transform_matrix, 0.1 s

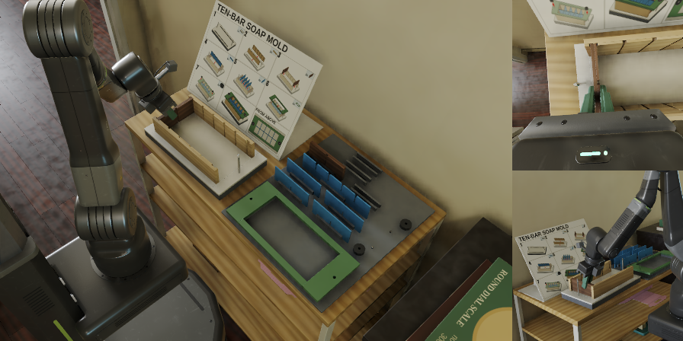R 391 239 796, 37 2 -93, 5 -100 0, 9. Base. Camera -101 -710 1824, 41 47 -78, 75 -66 0
matrix: 0.927 0.054 0.371 0.391 0.049 -0.999 0.022 0.239 0.371 -0.003 -0.929 0.796; gripper: 0.009
base: 0.000 0.000 0.000

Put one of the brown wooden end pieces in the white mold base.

matrix: 0.927 0.054 0.370 0.391 0.050 -0.999 0.020 0.239 0.370 0.000 -0.929 0.795; gripper: 0.024
